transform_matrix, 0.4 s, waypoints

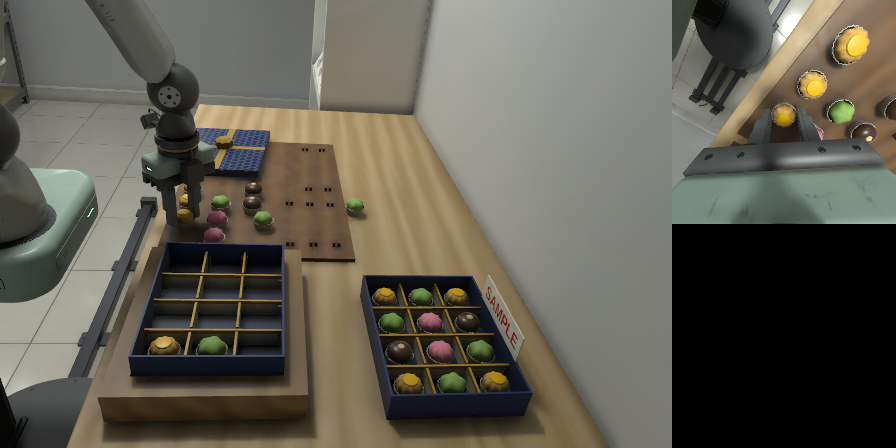R 334 19 33, 0 1 -100, 70 71 0, 35. Base. Camera 491 -796 528, 12 84 -52, 99 -8 8
matrix: -0.710 0.704 0.000 0.334 0.704 0.710 0.006 0.019 0.004 0.004 -1.000 0.033; gripper: 0.035
base: 0.000 0.000 0.000

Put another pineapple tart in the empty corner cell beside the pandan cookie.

matrix: -0.710 0.704 0.000 0.334 0.704 0.710 0.007 0.019 0.005 0.005 -1.000 0.042; gripper: 0.032
